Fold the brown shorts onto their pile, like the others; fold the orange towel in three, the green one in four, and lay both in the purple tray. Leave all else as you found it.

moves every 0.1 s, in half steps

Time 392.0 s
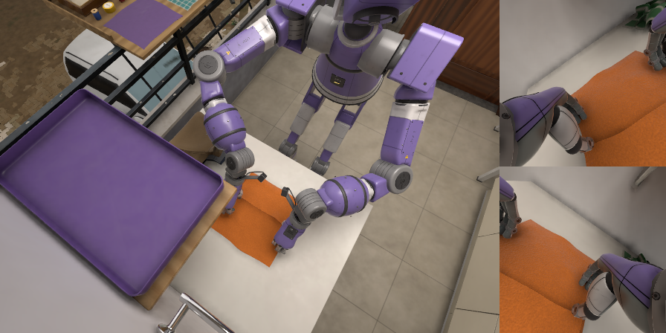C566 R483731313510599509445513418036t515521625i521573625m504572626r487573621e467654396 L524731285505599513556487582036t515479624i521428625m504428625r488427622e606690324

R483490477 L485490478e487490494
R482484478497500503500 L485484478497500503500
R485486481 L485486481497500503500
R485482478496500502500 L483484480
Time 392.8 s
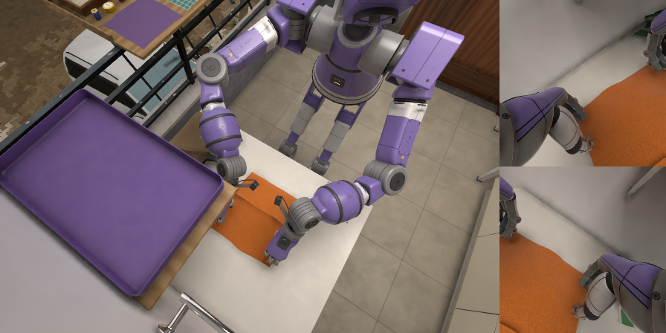C566 R476726304508600505444509417036t515521625i521573625m504572626r487573621e469652392 L518726275502600509556491582036t515479624i521428625m504428625r488427622e599685322

R482502475499500501500 L483502477499500501500
R480502474 L482502475
R482504475499500501500 L483504477
R483504480 L483504480497500500500
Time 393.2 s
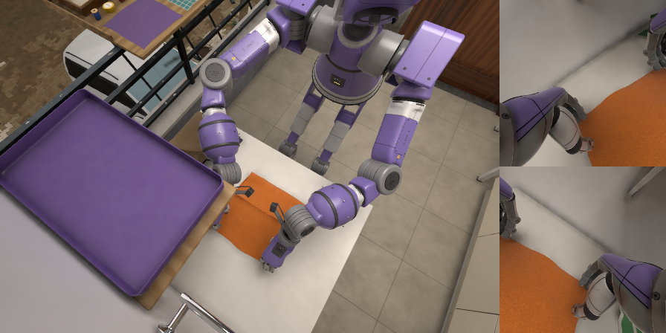C566 R472727298507600505444508417036t515521625i521573625m504572626r487573621e472653388 L514727270502600509556492582036t515479624i521428625m504428625r488427622e593683321

R485504484 L486504482
R488504486499500501500 L489504488
R494504489 L492502490
R497502494
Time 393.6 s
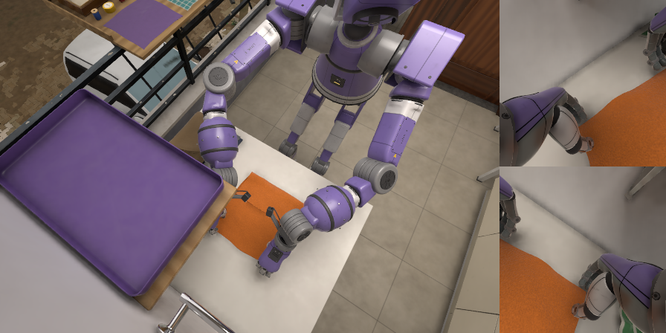C566 R469728295507600504444507417036t515521625i521573625m504572626r487573621e475655386 L511728267502600508556493583036t515479624i521428625m504428625r488427622e590681321

hold
hold
R500504500 L501506499
R499508499 L501510499
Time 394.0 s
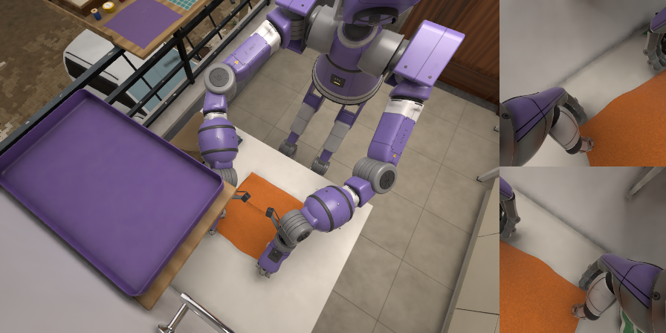C566 R469728295507600504444507417036t515521625i521573625m504572626r487573621e475655385 L512729267502600508556493583036t515479624i521428625m504428625r488427622e590681321

R499514499 L499514499
R500516497 L499516499
R501518499e508504494 L499518499
R500518497 L500518497
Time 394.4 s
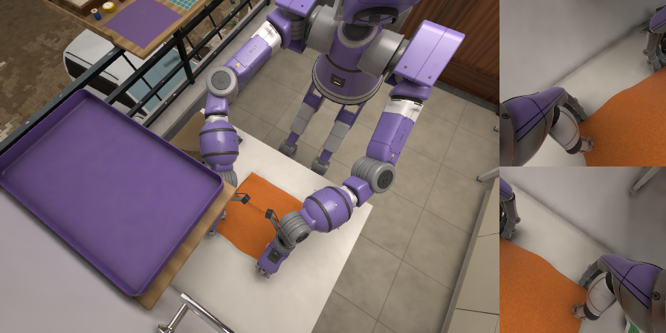C566 R469732295507600504444507417036t515521625i521573625m504572626r487573621e476657384 L511732267502600508556493583036t515479624i521428625m504428625r488427622e589681322

R500514497 L499514499
R500512500 L500512500
R500506500
Rm500501500
hold
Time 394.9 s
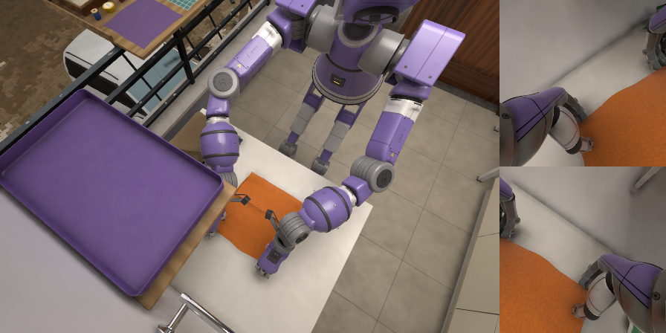C566 R469733294506600504444507417036t515521625i521572625m504571625r487573621e477657384 L511733267501600507556493583036t515479624i521429625m504428625r488427622e588682323

L500504500i499499501
Rt500504500i500498501m500499501r500498500 Lt500497500i500501500m500502500r500503500
R501504501501500499500t500506500i500496501m500496501r500496500 L501504501503500500500t500495500i500504500m500505500r500505500
R502504504503500497500i500495500r500496500 L503504503t500495500i500505500r500505500
R503506506t500505500i500493500m500496501r500496500 L503504503504500498500t500495500m500504500r500505500
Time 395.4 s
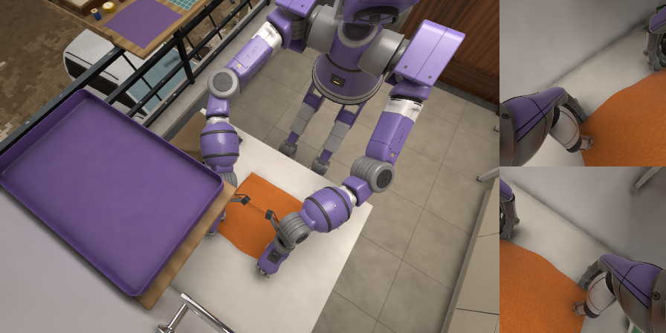C566 R469733294507600504444507417028t515526625i521569626m504568625r487569621e477657384 L511733267501600508556493583028t515475624i521432625m504432625r488431622e588682323

R503506506504500498500t500505500i500493500m500495501r500496500 L502504504t500496500i500504500m500504500r500505500
R503506506506500497500t500505500i500494500m500495500r500496500 L503504506504500496500t500496500i500504500m500504500r500505500
R503506506t500505500i500493500m500495500r500496500 Lt500496500i500504500m500504500r500505500
R503506506504500498500t500505499i500493499m500495500r500496500 L504504504504500496500t500496500i500504500m500504501r500505500
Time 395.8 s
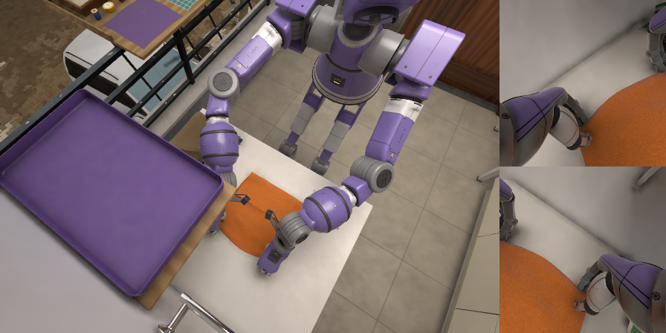C566 R470733295508599506444510417015t515531625i521561626m504562625r487565621e477657384 L512733268503599510556490582019t515471625i521436625m504436625r488437622e588681322

R503506506504500498500t500505500i500494500r500496500 L503504506t500495500i500504500m500504501r500505500
R503506506506500497500t500505500i500494500m500496501r500496500 L503504506504500498500t499495500i500504500m500504500r500505500
R503504506i500495500m500496501r500496500 L504506504504500498500t499495500i500504500m500505500r500505500
R503506506503500497500t500506500i500493500m500496501r500496500 L504506504506500497500t500495500i500504500m500505500r500505500
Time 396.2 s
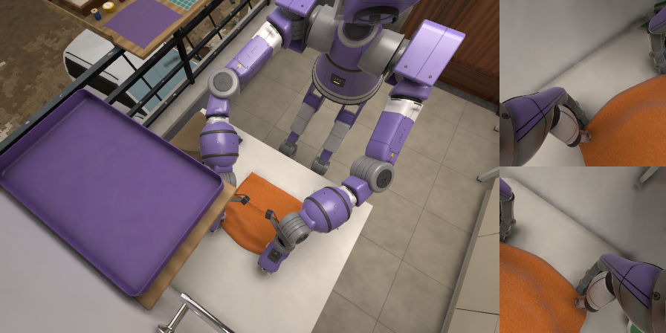C566 R470733296510599508444512418007t515535625i521556626m504557625r487560621e478657384 L512733268504599512556488582011t515467625i521440625m504440625r488442622e588681322

R503506506503500497500t500507499i500493498m500495500r500496500 Lt500494500i500504500m500505500r500505500
R503506506506500497500t500505499i500493498m500495500r500495500 L503506506503500497500t500494499i500504500m500505499r500505500
R503508506t500504498i499498499m500494499r500495500 L503506506503500497500t500493499i500505500m500506500r500506500
Rm500494499r500495500 L503506503t500492499i500505500r500505500
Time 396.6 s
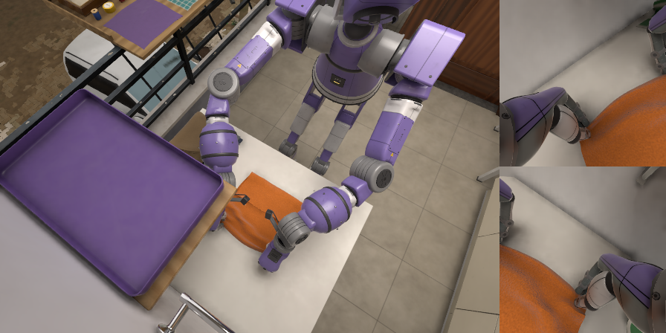C566 R471733297511599510445515418004t515533626i522553626m504552626r487554621e478657383 L513733269505599514556485582003t515463625i521445625m504446626r487449622e587681322

Rt500508498i499498499m500499499r500494500 Lt500496500i500505500m500506500
R500506503t501514497i500494498m500499499r500494500 Lt500497499i500506499m500502499
Rt502520494i499490496m500498498 Lt500493498i500504499m500503499
Rt502524492i499488495m500496498 Lt500485496i499506498m500505498
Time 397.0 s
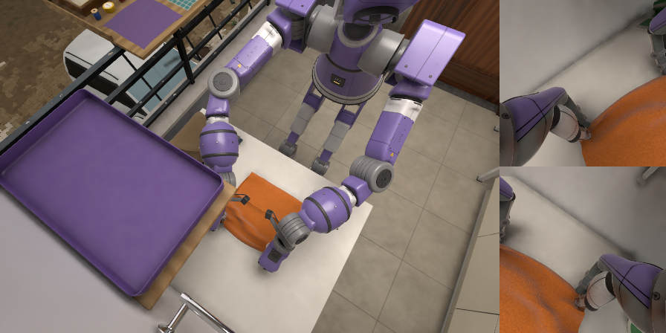C566 R471733297511599510445515418001t515536625i521554626m504550624r487548622e478657384 L513733269505599514556485582002t515465626i522449626m504448626r487453622e587681322

R501506501 Lt501478493i499508496m501507497
Lt502474491i498511495m501508496
hold
hold
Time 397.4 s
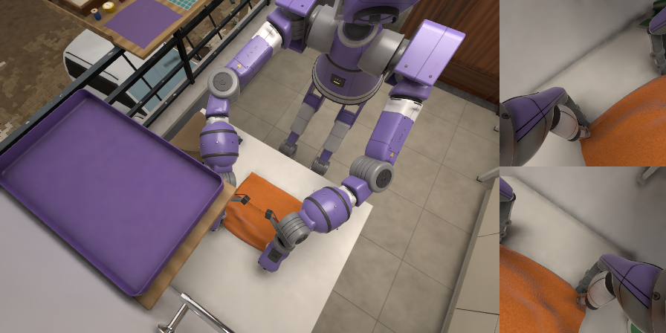C566 R471733297511599510445515418000t513539624i522554626m504548623r487547621e478657384 L513733269505599514556485582000t515463626i520448626m504447627r487453622e587681322

hold
R500500503500500500500 L504502501500498500500
R502496504497500503500 L504496504499498501500
R502488507495500506500 L506488505494500503500
R505478510492500506500i498486495 L507478507490500505500
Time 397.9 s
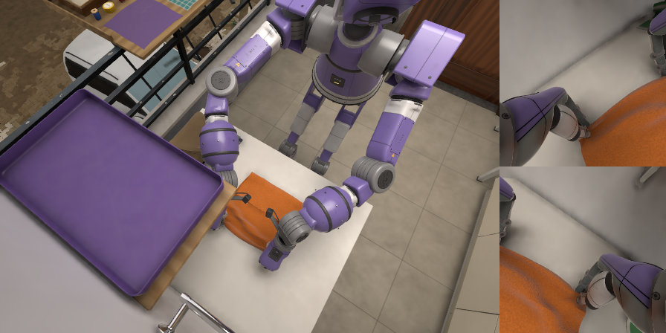C566 R471732297510599508445512418000t513540624i522555626m504548623r487547621e476656385 L513732270504599513555487582000t515462626i520448626m504447627r487453622e590682322

R508470512489500506500 L509472511489500506500
R509470514488500508500e473476527 L509470514489500509500
R509470517488500508500 L511470515489500509500
R512470516490500508500 L512472516488500508500e541510497
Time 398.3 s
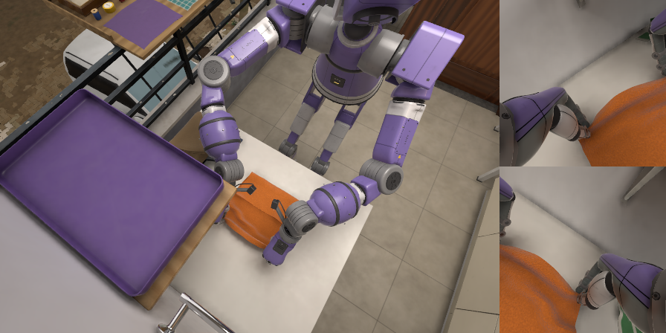C566 R473726300504600499444502417000t513540624i521555627m504548624r487547621e470652391 L515726272498600504556497583000t515462626i520448626m504447627r487453622e597686322

R511474515490500508500 L511474515489500506500
R509480514492500506500 L511480515492500506500
R506486511493500505500 L509484511493500505500
R506490508 L506490508
